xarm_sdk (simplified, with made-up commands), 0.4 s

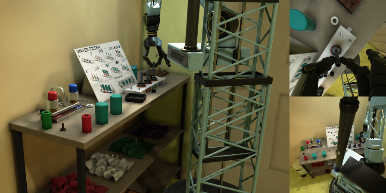R 536 194 985, -2 -8 -100, -16 -98 8, 9, tips 0 -18 175, 30 94 177, 0 15 177, -30 94 177. Camera -1373 762 1400, 92 -25 -30, -25 -97 3
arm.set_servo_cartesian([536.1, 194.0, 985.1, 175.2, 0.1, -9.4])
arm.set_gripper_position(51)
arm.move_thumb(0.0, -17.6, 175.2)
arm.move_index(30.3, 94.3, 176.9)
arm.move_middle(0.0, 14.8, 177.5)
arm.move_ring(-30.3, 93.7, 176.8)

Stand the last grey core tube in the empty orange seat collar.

arm.set_servo_cartesian([536.4, 194.3, 976.1, 175.2, 0.6, -9.4])
arm.set_gripper_position(0)
arm.move_thumb(0.0, -6.2, 170.9)
arm.move_index(30.3, 94.1, 177.0)
arm.move_middle(0.0, -3.3, 170.3)
arm.move_ring(-30.3, 93.4, 177.5)
